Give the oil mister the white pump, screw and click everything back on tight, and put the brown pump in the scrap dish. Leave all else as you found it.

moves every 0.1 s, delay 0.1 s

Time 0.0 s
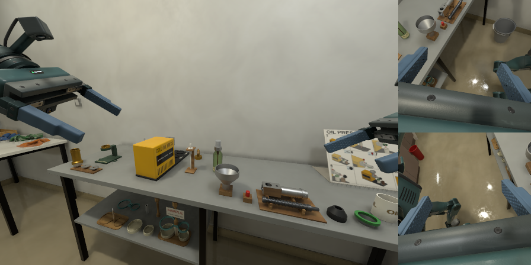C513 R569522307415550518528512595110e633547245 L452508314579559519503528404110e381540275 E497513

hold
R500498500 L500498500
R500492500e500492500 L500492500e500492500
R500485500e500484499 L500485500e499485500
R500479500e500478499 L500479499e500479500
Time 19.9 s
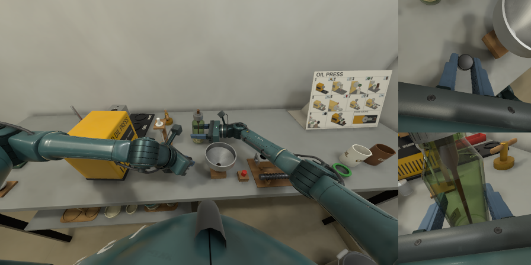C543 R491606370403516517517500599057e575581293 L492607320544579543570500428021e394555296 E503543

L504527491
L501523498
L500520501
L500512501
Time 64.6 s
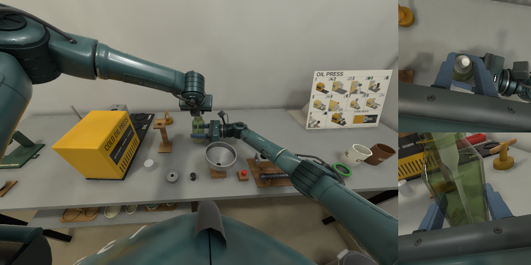C543 R491606370403516517517500598057e575581293 L498578369506577563600500491029e430508308 E503543

L497479489497498498500e493485492
L494487484495494495500
L490504476491488491500
L485520468486483488500
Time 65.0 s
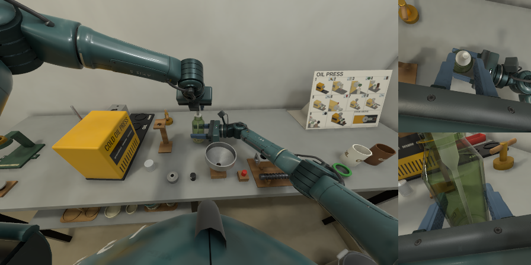C543 R491606370403516517517500598057e574581294 L496571363506580559600494498029e425504305 E503543

L482531463483479487500
L482533461482477487500e480511498
L481534459482475489500
L481533459482474492500
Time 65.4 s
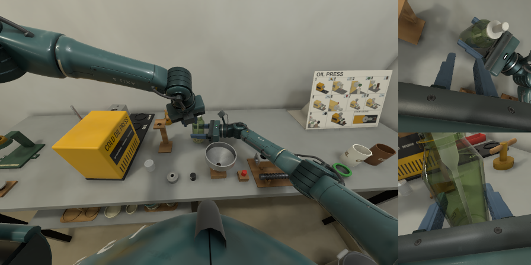C543 R491606370403516517517500598057e575581293 L489583347507591540592479532029e416509304 E503543

L480533459482474494500
L480533459482474495500
L480532459483473497500e488513499
L481530461484473500500
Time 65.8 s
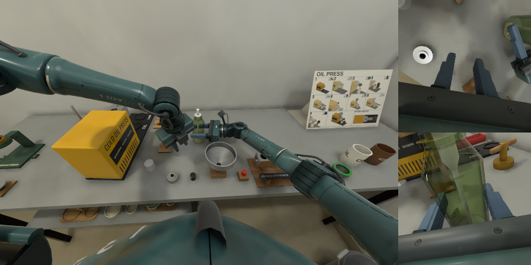C543 R491606370403516517517500598057e575581293 L480597328504598517570485570029e410515304 E503543

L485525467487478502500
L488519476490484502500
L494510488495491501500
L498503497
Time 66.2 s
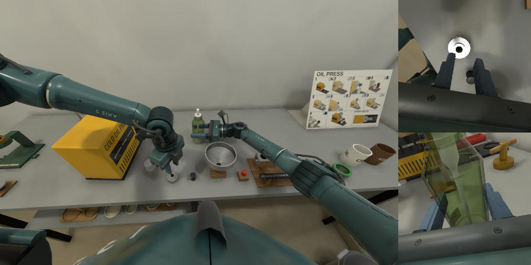C543 R491606370403516517517500598057e575581293 L474606315500600500546500589029e408519304 E503543

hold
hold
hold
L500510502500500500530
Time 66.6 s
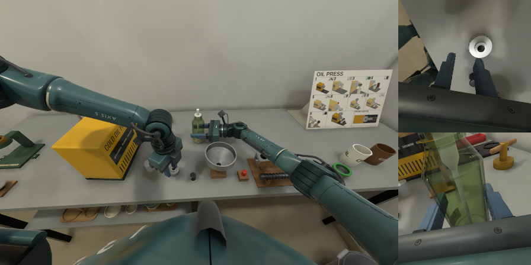C543 R491606370403516517517500598057e575581293 L474606315500600500545500589029e408519304 E503543

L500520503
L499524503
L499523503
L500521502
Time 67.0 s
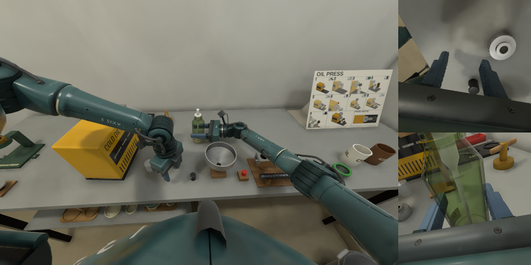C543 R491606370403516517517500598057e575581293 L474614316500600500545500589058e409524306 E503543

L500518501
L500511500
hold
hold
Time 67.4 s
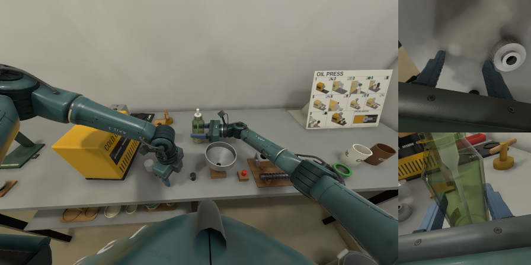C543 R491606370403516517517500598057e575581293 L474620316500600500545500589059e410527307 E503543

hold
L500491501e499491498
L500482501
L500478501
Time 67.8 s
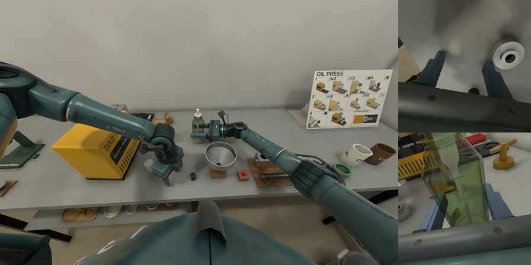C543 R491605370403516517517500598057e575581293 L474616316500600501545499589059e410524307 E503543

L500477501
L500479501499500500500
L500482501
L500490501
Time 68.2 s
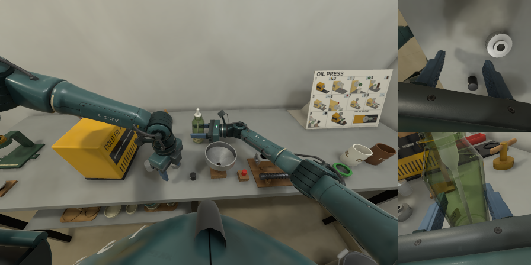C543 R491605370403516517517500598057e575581293 L474607316500600500545500589059e408519304 E503543

hold
hold
L500501509
L501501519
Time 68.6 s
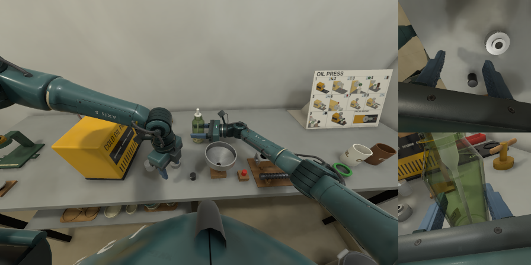C543 R491606370403516517517500598057e575581294 L474606317500600500545500589059e408519304 E503543

L501501527
L501501530
L501501527
L501501520e506499503
